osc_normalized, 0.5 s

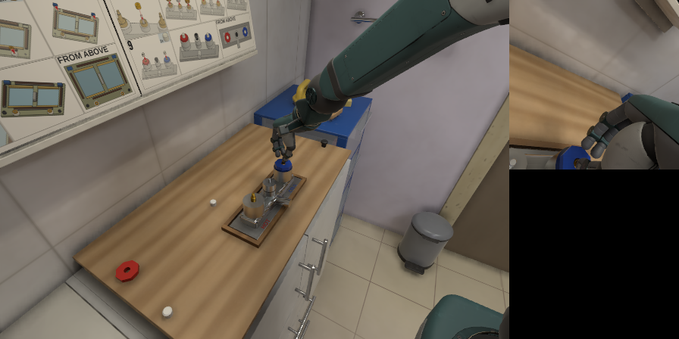R 506 -289 167, 2 -1 -100, 82 -57 2, 10, tips 16 36 122, 23 61 125, 6 62 124. Base. Camera 268 228 553, 43 -67 -61, -85 -52 -2

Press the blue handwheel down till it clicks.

[-0.003, -0.003, -0.016, 0.000, 0.000, 0.000, 0.51, 0.000, 0.000, 0.000, 0.000, 0.000, 0.000, 0.000, 0.000, 0.000, 0.000, 0.000, 0.000]
